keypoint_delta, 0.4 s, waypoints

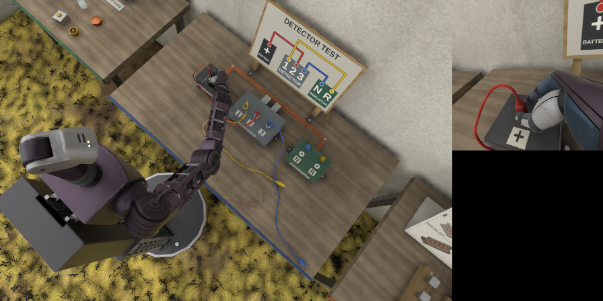R -53 1087 648, -58 63 52, 67 1 74, 3, tips 13 28 104, 13 49 105, 6 38 53, -9 36 47, -18 35 43. Base. Camera 1204, 1 96 27, 100 -1 0

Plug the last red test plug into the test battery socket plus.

R500510500502500502496500496t503523491i504477489m500500499r499501500l500499501
